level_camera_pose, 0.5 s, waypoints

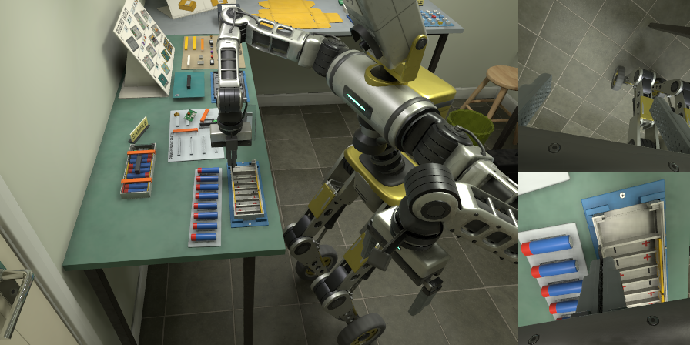R -61 733 835, 0 100 1, 99 0 11, 2. L 238 564 349, 0 100 0, -46 0 89, 110. Base. Camera 1623, 2 68 73, 100 -2 0
R485683459500600501599500511002 L559641337500600500454500589110 B500500500

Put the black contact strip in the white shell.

R486685455500600500599500511000
